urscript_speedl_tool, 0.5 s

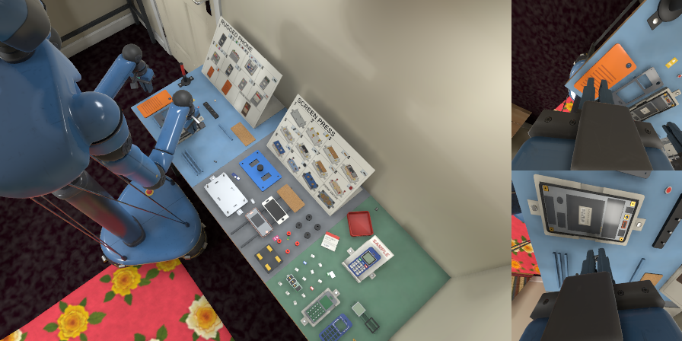R -280 1346 787, 0 100 -1, 54 1 84, 8. L -491 1316 986, 0 100 0, 96 0 -30, 12. Base. Camera 1407, 0 92 40, 100 0 0

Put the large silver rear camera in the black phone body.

speedl(in_tool([0.033, 0.081, 0.022, -0.02, 0.00, -1.81]), a=5) # right
rq_move(232) # right
speedl(in_tool([0.000, 0.000, 0.000, 0.00, 0.00, 0.00]), a=5) # left
rq_move(224) # left
set_base([0.000, 0.000, 0.000])
